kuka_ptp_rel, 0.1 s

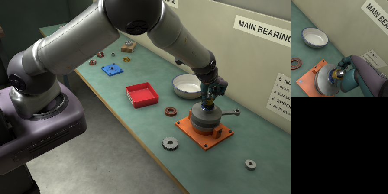R joints 62 57 47 95 -52 15 1, 586 -204 158, 0 0 -100, 99 10 0, 27, tips 15 28 123, 24 69 125, 6 70 125, -10 42 56, -22 42 51. Torso joints 813. Base. Camera -71 -602 692, 53 62 -58, 75 -66 -1

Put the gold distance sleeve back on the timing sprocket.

PTP_REL {A1 -0.30, A2 0.31, A3 -0.44, A4 -0.18, A5 -0.10, A6 -0.32, A7 0.05}
GRIP(12.3)
